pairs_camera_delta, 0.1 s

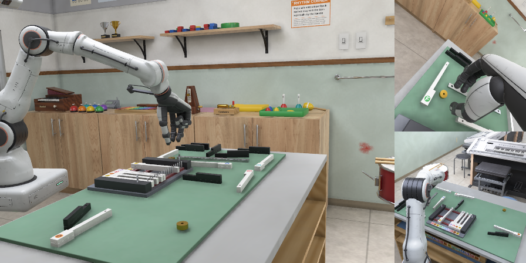R -100 27 1504, 6 99 16, 43 -17 89, 36, tips 21 38 177, 34 95 178, 9 95 177, -14 57 94, -30 55 84. Base. Camera 387, -4 -98 -17

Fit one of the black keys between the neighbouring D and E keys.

position x=+24 y=-10 z=+56 rotation rx=+1.0 ry=+0.0 rz=-0.2 grip=-1 thumb thumb_x=+0 thumb_y=+0 thumb_z=+0 index index_x=+0 index_y=+0 index_z=+0 middle middle_x=+0 middle_y=+0 middle_z=+0 ring ring_x=+0 ring_y=+0 ring_z=+0 little little_x=+0 little_y=+0 little_z=+0 | base forward=+0 left=+0 turn_left=+0.0
